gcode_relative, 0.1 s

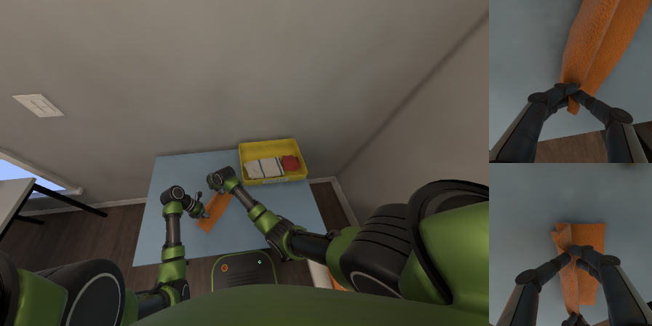R 509 86 852, 0 0 -100, -56 -83 0, 1, tips 0 -8 144, 12 6 147, -12 14 144. L 377 183 852, 0 0 -100, -36 -93 0, 0, tips 0 14 143, 12 3 146, -12 -6 144. Base. Head -8 56. Camera 103 -9 1712, 55 -8 -83, -14 -99 0

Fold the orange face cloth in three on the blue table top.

T1 G91 G1 X-6.1 Y-6.8 Z-4.6 A0.0 B0.0 C-0.6 S0.0
T2 G91 G1 X-4.3 Y-6.0 Z-5.0 A0.0 B0.0 C-1.2 S0.0
